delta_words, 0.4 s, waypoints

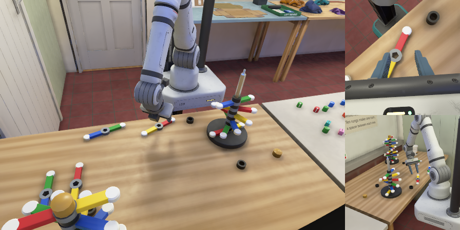R -10 560 676, 20 84 51, 93 0 -36, 47. Base. Camera 1522, 3 63 78, 100 -5 0

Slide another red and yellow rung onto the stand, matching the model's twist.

R left 17 down 18 away 13 cw 5
